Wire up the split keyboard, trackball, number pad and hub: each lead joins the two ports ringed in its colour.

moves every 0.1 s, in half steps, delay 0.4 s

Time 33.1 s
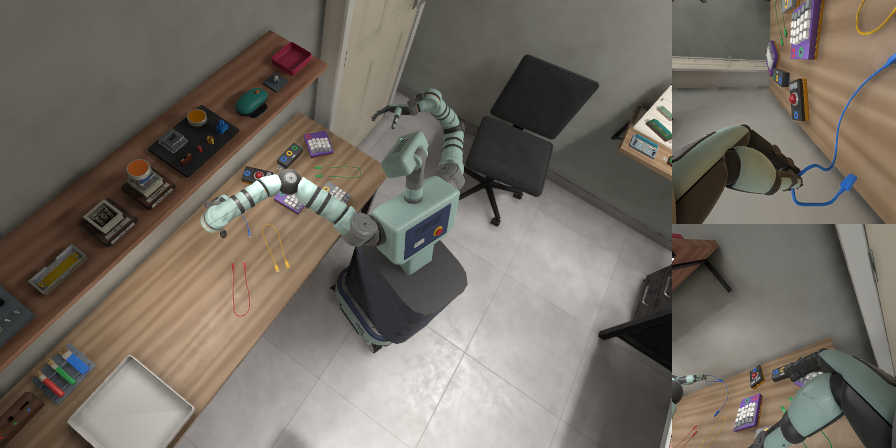C561 R580804529441529425431530566081t513490603i518589604m503590605e670840559 L423842447444574537445500416000t515465606i519458605m505462606e492806452

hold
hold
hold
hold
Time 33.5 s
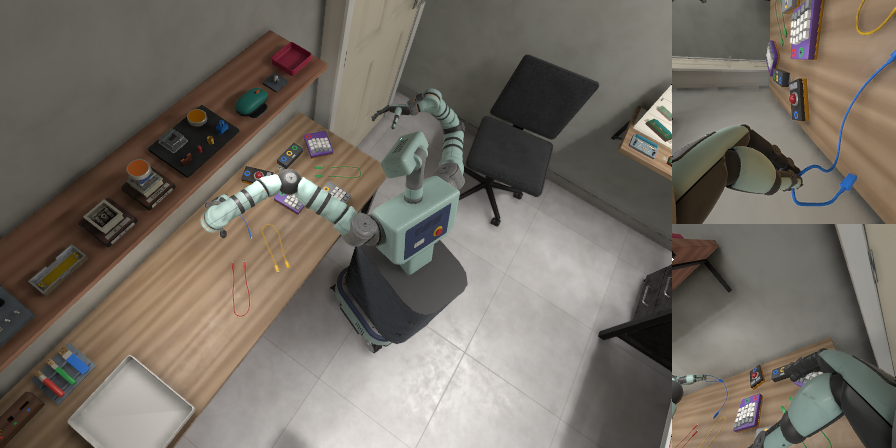C561 R580804529441529425431530566081t513490603i518589604m503590605e670840559 L423842447444574537445500416000t515465606i519458605m505462606e492806452

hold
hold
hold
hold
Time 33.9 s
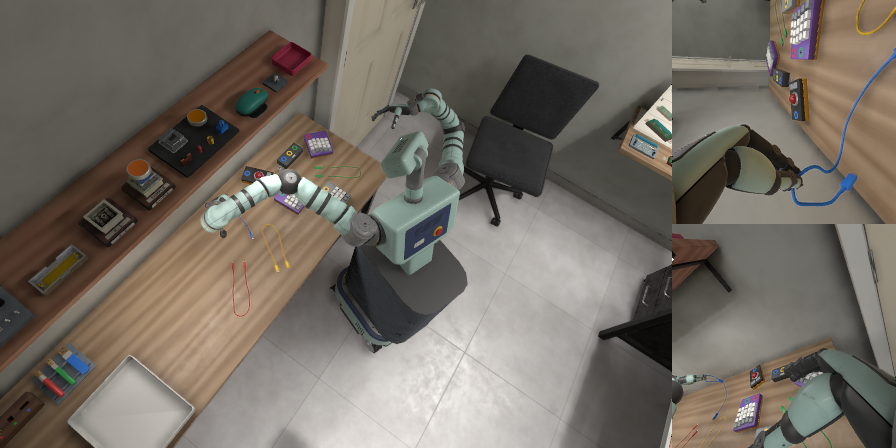C561 R580804529441529425431530566081t513490603i518589604m503590605e670840559 L423842447444574537445500416000t515465606i519458605m505462606e492806452

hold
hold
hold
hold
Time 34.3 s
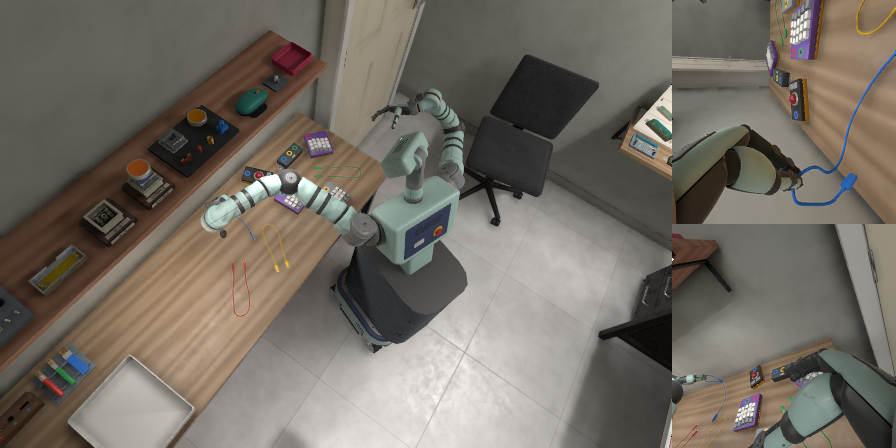C561 R580804529441529425431530566081t513490603i518589604m503590605e670840559 L423842447444574537445500416000t515465606i519458605m505462606e492806452

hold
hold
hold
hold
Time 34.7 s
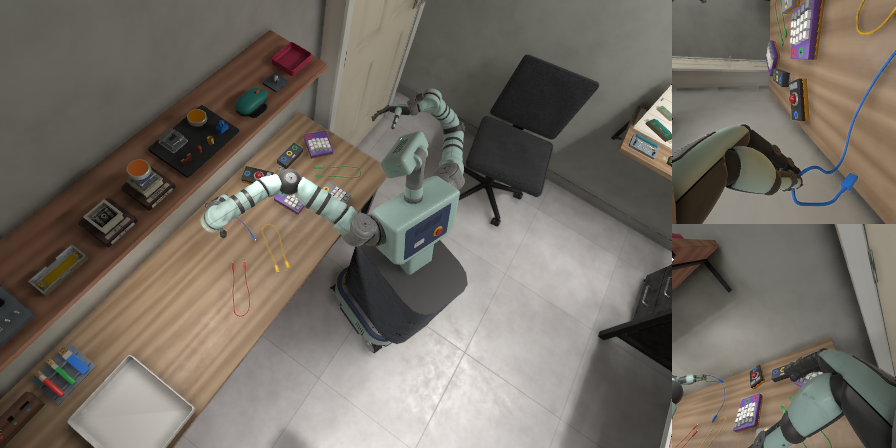C561 R580804529441529425431530566081t513490603i518589604m503590605e670840559 L423842447444574537445500416000t515465606i519458605m505462606e492806452

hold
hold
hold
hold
